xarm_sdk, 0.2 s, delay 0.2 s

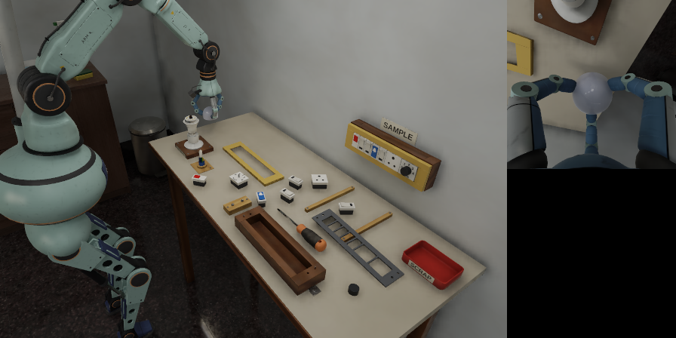R 511 39 888, -1 0 -100, 17 98 0, 49, tips 0 -32 135, 29 16 136, -28 16 136. Base. Camera -70 -1150 1529, 45 69 -57, 83 -55 0
arm.set_servo_cartesian([511.1, 38.9, 888.1, 180.0, -0.7, 170.0])
arm.set_gripper_position(295)
arm.move_thumb(0.0, -31.6, 134.7)
arm.move_index(29.5, 16.4, 136.4)
arm.move_middle(-28.2, 16.3, 135.5)
base.move(0.0, 0.0, 0.0)

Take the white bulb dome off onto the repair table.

arm.set_servo_cartesian([521.5, 45.1, 822.8, 179.7, -0.3, 170.0])
arm.set_gripper_position(204)
arm.move_thumb(0.0, -9.6, 121.7)
arm.move_index(0.5, 1.4, 119.4)
arm.move_middle(-1.0, -0.5, 118.4)
base.move(-0.2, 0.1, 0.0)
